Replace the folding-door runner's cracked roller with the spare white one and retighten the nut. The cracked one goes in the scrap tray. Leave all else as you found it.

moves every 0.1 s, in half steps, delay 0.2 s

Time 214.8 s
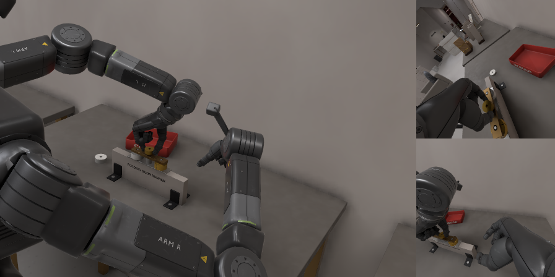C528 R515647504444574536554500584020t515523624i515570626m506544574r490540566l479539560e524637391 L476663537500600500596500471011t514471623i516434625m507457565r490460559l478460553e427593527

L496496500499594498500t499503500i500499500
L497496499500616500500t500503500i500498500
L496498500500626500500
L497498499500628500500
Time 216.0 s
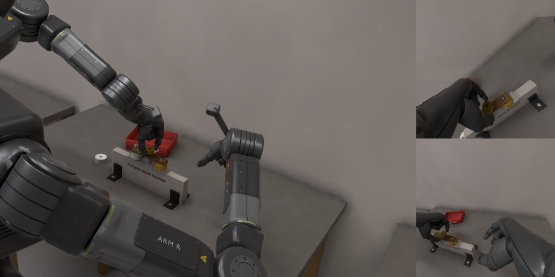C528 R515647504444574536554500584020t515523624i515570626m506544574r490540566l479539560e524637391 L476663537499600500426499433018t514477624i515430625m507457574r490460564l478461559e391579544

L499496503499562498500t500496499i500504499
Lt501485496i502516496m500500498r500499498l500500498
Lt503473490i504527490m500500497r500500497
Lt504466485i506533484m500500497l500500497
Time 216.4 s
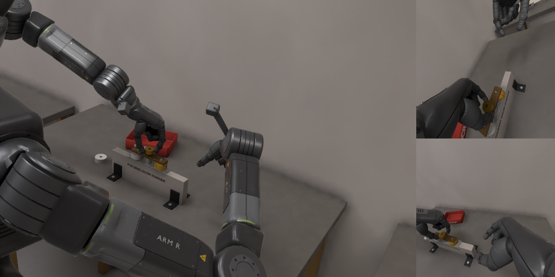C528 R515647504444574536554500584020t515523624i515570626m506544574r490540566l479539560e524637391 L476663537500600500404500474011t515471624i515434625m507457574r490460565l479461559e383580546

Lt504468486i506530486m500500497r500500497
Lt503470488i505529488m500500497r500500497l501499498
Lt502474490i504525490m500500497r500500497l501499498
L501496497t502478493i504521493m500500497r500500497l501499498
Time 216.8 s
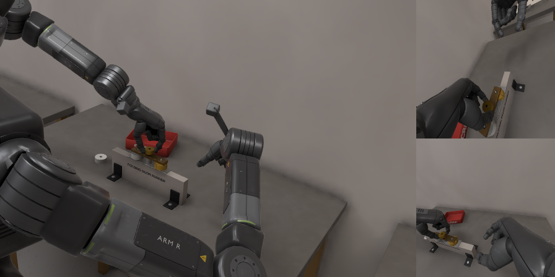C528 R515647504444574536554500584020t515523624i515570626m506544574r490540566l479539560e524637391 L476663537500600500404500473009t516470624i515436625m507457570r490460561l479460556e383580546

Lt501483495i503516495m500500497l500500498
Lt501488497i502512497m500500497r500499497l500500498
L499496498t501491498i501508498m500500497l500500498
Lt501493498i501506498m500500497l500499498
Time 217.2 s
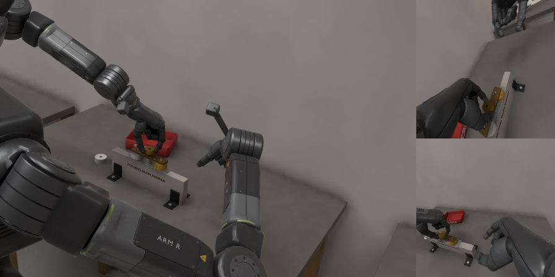C528 R515647504444574536554500584020t515523624i515570626m506544574r490540566l479539560e524637391 L476662537500600500404500473010t515471624i516436625m507457566r490460558l479460553e383580546

Lt501493499i501505499m500499498r499499499
L499498498500482500500t500494499i500504499r499498500e498524505
L499498498500448500500t501489497i501509498m500499500
L499498498500414500500t501487496i501511497r500499500
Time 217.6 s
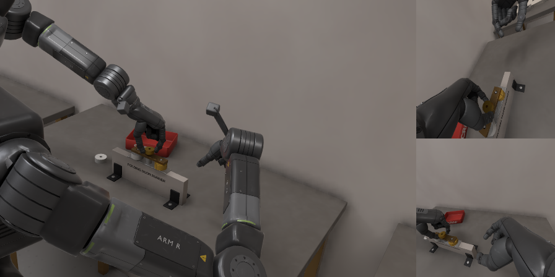C528 R515647504444574536554500584020t515523624i515570626m506544574r490540566l479539560e524637391 L476662537500600500405500470012t515472624i516435625m507456563r490459557l478459552e383581546

L499496498502390499500t502489497i501510497r500499499
L502496499502378499500m500499499
L500496500502372499500
L499496498500372500500t503488497i502510497
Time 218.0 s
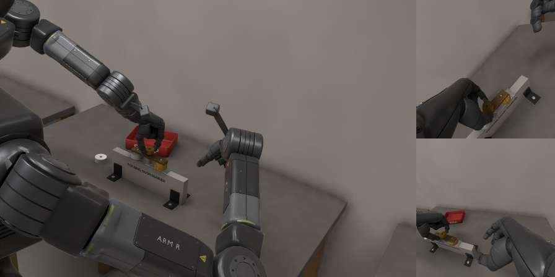C528 R515647504444574536554500584020t515523624i515570626m506544574r490540566l479539560e524637391 L476662537500600500442500418011t514471624i515435625m507455563r490457556l478459552e393585545

L499496498500372500500t503486496i502512497e605510456
L499496498501372502500t504485496
L499496498501372502500i502513496
L499496498500372500500t504486496i502512496
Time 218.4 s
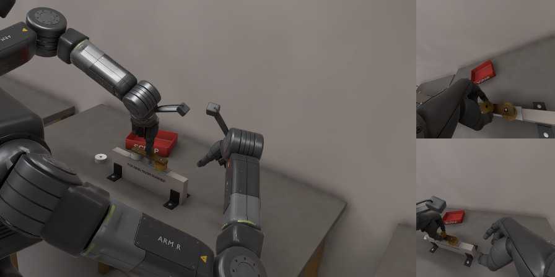C528 R515647504444574536554500584020t515523624i515570626m506544574r490540566l479539560e524637391 L476662537500600500521500402011t514471624i515435625m507455563r490457556l478459551e412587538

L499496498500372500500t503488497i501511497e563524456
L499496498500376500500t502494499i501506499e558510454
L499494498500388500500t500501500i500501500
L499496498500436500500i501500500
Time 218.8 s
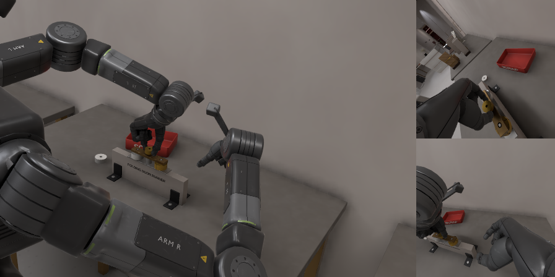C528 R515647504444574536554500584020t515523624i515570626m506544574r490540566l479539560e524637391 L476662537500600500586500449011t514471624i515434625m507455563r490457556l478459551e424592530

L497498499499508498500t500502500i500500499
L497498499499574498500t500503500i500499499
L496498500500610500500t500504500i500499500
L496498502500622500500i500498500
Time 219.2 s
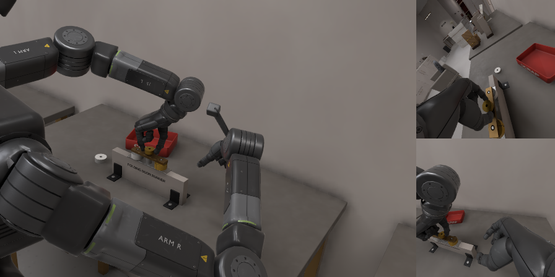C528 R515647504444574536554500584020t515523624i515570626m506544574r490540566l479539560e524637391 L476662537500600500590500457014t514473624i516432625m507455563r490457556l478459551e425592529

L498498501500624500500
L498498501500626500500t500501500m500500501r500500501
L496498500500628500500m500501505r500502504l500501504
L496498500500628500500t501501500m500501506r500501503l500501503
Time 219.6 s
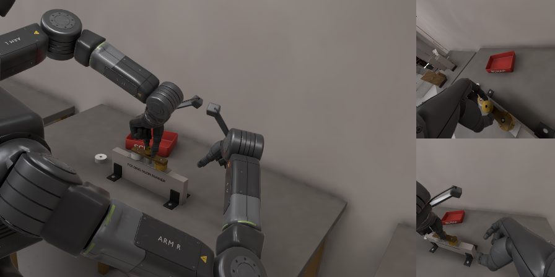C528 R515647504444574536554500584020t515523624i515570626m506544574r490540566l479539560e524637391 L477662537500600500531500405018t514476624i516430625m507455563r490457556l478459551e415584535

L496498500500626500500m499500506r500503504l501503504e405478537
L497498499500624500500m499500506r500502504l501502503
L497498499500626500500m500501505l501501503
L497498499500620500500t500496500i499504500m500501504r500500504l500499504
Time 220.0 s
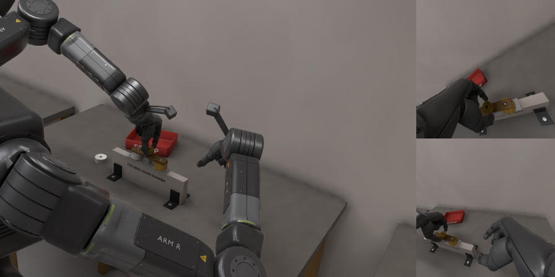C528 R515647504444574536554500584020t515523624i515570626m506544574r490540566l479539560e524637391 L476662537500600500450500413019t515477624i516430625m506456570r490460562l479461556e397579542

L496498500498610501500r500499503e425512518
L498498501i499504500l500500502e456530514
L501498502499492498500i501503500e487538511
L500498500499426498500t502485496i503516495m500500498r500500498l500500498
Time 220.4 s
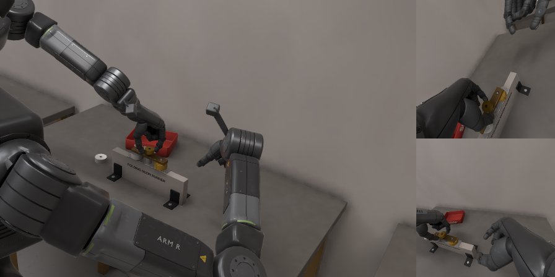C528 R515647504444574536554500584020t515523624i515570626m506544574r490540566l479539560e524637391 L476662537499600500406499465013t515473624i515432625m506457574r490460566l479461560e383582546

L500498500501390497500t503472490i505529489m500500497r500500497l501500497
L502496499502376499500t505466486i506534484m500500497
L502496499502372499500t504468486i505532485m500500497r500500497l501499497
L499496498500372500500t505469487i505529487m500500497r500500497e609508463
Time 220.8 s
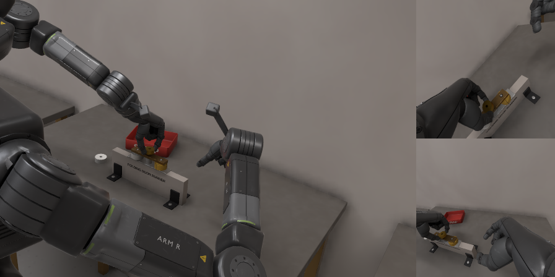C528 R515647504444574536554500584020t515523624i515570626m506544574r490540566l479539560e524637391 L476662537500600500442500419009t514471624i516436625m506457571r490460563l479461557e392586545

Re500498500 L499496498500370500500t504474490i504524490m500500497l501500498e609502454
L499496498501370502500t504479493i503520493m500500497r500500497l500500498
L499496498501372502500t504484495i503516495m500500497l500500498
L499494498501370502500t504488497i502512497m500500497r500499497l500500498
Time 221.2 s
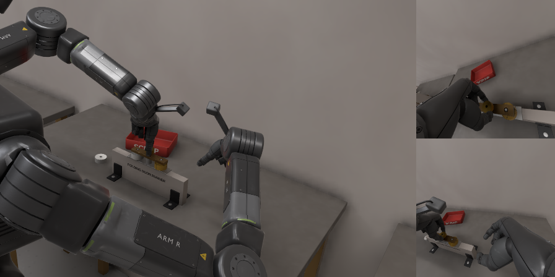C528 R515648504443574536554500584020t515523624i515571626m506544574r490540566l479539560e524637391 L476662537501600500521499402009t513471624i515436625m506457567r490460560l479460555e411588538

L499496498500370500500t503491498i501509497m500500497l500499498e569522454
L499496498500378500500t501496499i500505499m500500499r500500499l500500499e558506454
L499496498500390500500t499500500i500501500m500500502r500501501l500500501
L499496498t499501500i501500500m500500502
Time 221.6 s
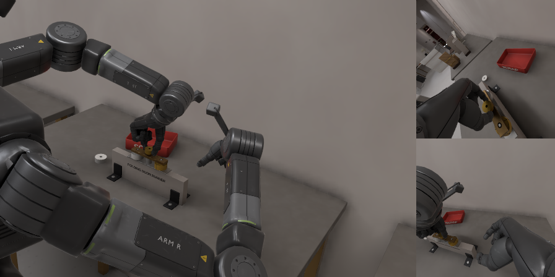C528 R515647504444574536554500584020t515523624i515571626m506544574r490540566l479539560e524637391 L476662537500600500586500450011t514471624i515434625m507456564r490459557l479460552e424592530

L497496499500508500500t500502500i501500500e499490498
L497496499500572500500t500502500i500499500e481466511
L497496499500608500500t501503500i500499500
L497498499498622501500t500503500i500497499
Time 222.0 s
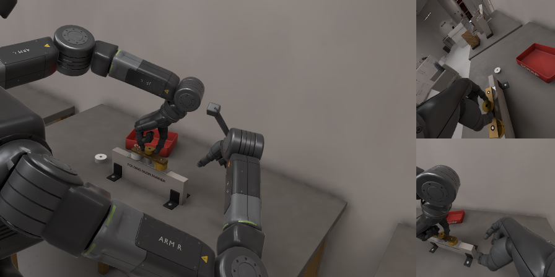C528 R515647504444574536554500584020t515523624i515571626m506544574r490540566l479539560e524637391 L476662537500600501590500457013t513473624i516432626m507457566r490460559l478460554e426591528

L496500502498628501500
L496498502500626500500
L496498500500626500500t501502500i499500500m500500504r500500502l501501502
L497498499500628500500m500500506l501502503
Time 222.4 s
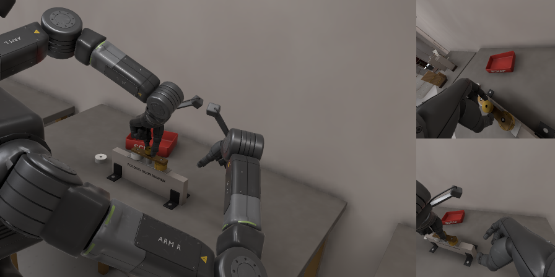C528 R515647504444574536554500584020t515523624i515571626m506544574r490540566l479539560e524637391 L476662537500600500531500405018t514476624i516429625m507457566r490460559l478460554e415583534

L497498499500628500500m500500506r500499504
L497498499500626500500m500500504r499499504l500500502
L497498499498626501500l500500502
L496500500498622501500t501496500i500504500m500500502r500500503l500499503
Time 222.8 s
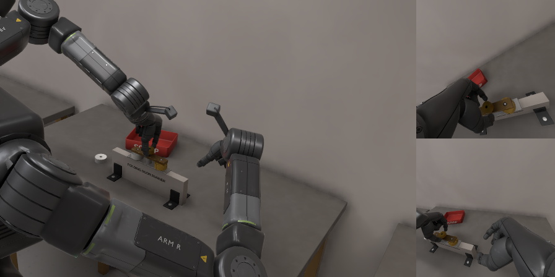C528 R515647504444574536554500584020t515523624i515571626m506544574r490540566l479539560e524637391 L477662537500600500450500413019t514477624i515429625m507457572r490460563l479462557e398579542

L496498502497612499500
L498496501499562498500i500504500
L501496502501490497500t500497500i500503500r500500501e492518506
L500498500499426498500t500502500i500500501
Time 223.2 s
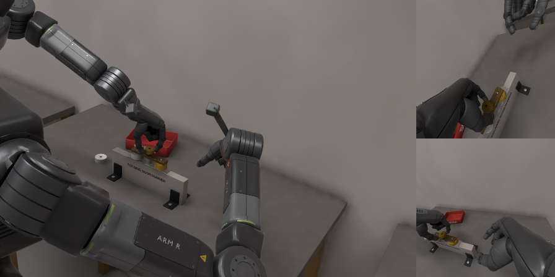C528 R515647504444574536554500584020t515523624i515571626m506544574r490540566l479539560e524637391 L476662537499600500406499465014t515474624i515433625m507457574r490460566l479461559e384579546

L500500500499390498500t501490498i502511497m500500499r500500499l500500499
L502496499500376500500t502475492i504526490m500500497r500500497l500500497
L501496497502370499500t505463484i507537482
L499496498502372499500i506534484m500500497r500500497e606506462
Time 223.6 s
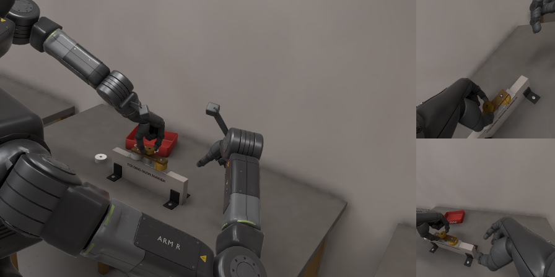C528 R515647504444574536554500584020t515523624i515571626m506544574r490540566l479539560e524637391 L476662537500600499442499419011t514472624i515435625m507457573r490460565l479461558e393583544

L499496498503372501500t507466485i506532485m500500497r500500497l501499498e606504453
L499496498501370502500t507470488i505528488m500500497l501499498
L499496498501370502500t507475491i503523491m500500497r500500497l501499498
L499496498500370500500t508480494i502519493m500500497r500500497l500500498
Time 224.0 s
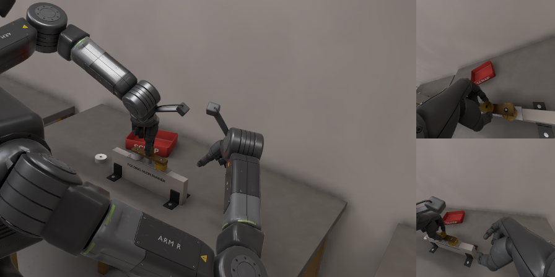C528 R515647504444574536554500584020t515523624i515571626m506544574r490540566l479539560e524637391 L476662537500600500521500402009t511471623i517436625m507457569r490460561l479460555e412585537

L499496498500370500500t508485496i502515495m500500497l500500498
L496496497500376500500t503492498i501508498m500500499r500500499l500500499e554526461
L498496496500388500500t498500500i500501500m500500502r500500502l500500501
L499496498500416500500t497501500i500499500r500500502
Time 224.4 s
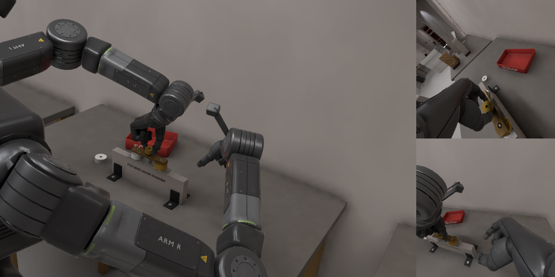C528 R515647504444574536554500584020t515523624i515571626m506544574r490540566l479539560e524637391 L476662537500600500586500449010t514471624i516435625m507457566r491460559l479460553e424592530

L499498498499456498500t498501500
L499498498499486498500t500502500i501499500
Lt500503500i500499500
L497498499t500504500i500498500
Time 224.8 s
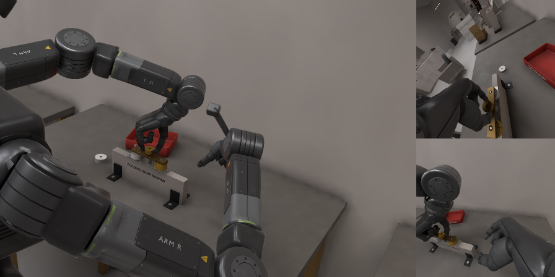C528 R515647504444574536554500584020t515523624i515571626m506544574r490540566l479539560e524637391 L476662537500600500599500485013t511472624i516432625m507457568r491460560l479460554e427594527

Li500498499
hold
Li500500499l501500501
L495498503t502501500i499501500m500500503r500500502l500500502
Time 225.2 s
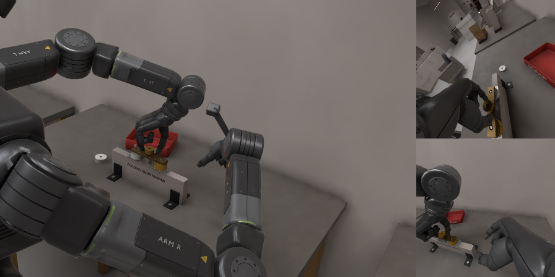C528 R515647504444574536554500584020t515523624i515571626m506544574r490540566l479539560e524637391 L477662537500600500599500484018t511476624i516430625m507457568r491460560l479460555e428595527

Lt503501501i499500501m500500504l500500503
Lm499500505l500500502
Lt502500500m499500502r500500502l500500502
Lt501500500m500500502
L497498499500506500500t501500500r499500502
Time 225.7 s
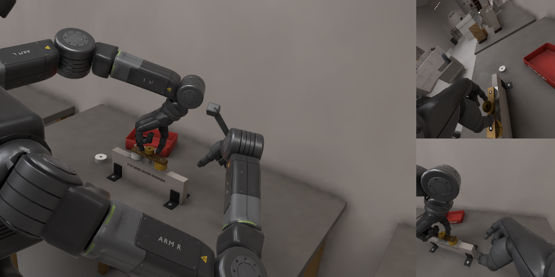C528 R515647504444574536554500584020t515523624i515571626m506544574r490540566l479539560e524637391 L476662537500600500599500484019t514477624i515430625m506457573r491460562l479460557e427595527

L497498499500534500500r499500502l500501501
L496498500500570500500e487468511
L496498500500602500500
L496498500500618500500r500500501l501500501
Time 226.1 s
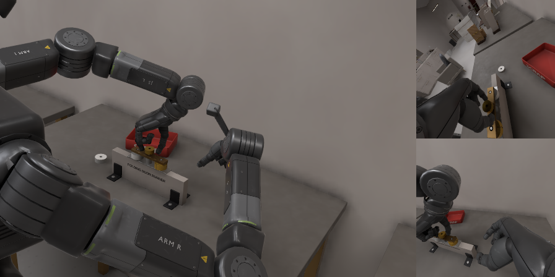C528 R515647504443574536554500584020t515523624i515571626m506544574r490540566l479539560e524637391 L476662537500600500596500472019t515477624i515430626m507457574r490460565l478460559e426592528

L496498500500624500500
L496498502500626500500
L496498502500626500500
L497498499500628500500
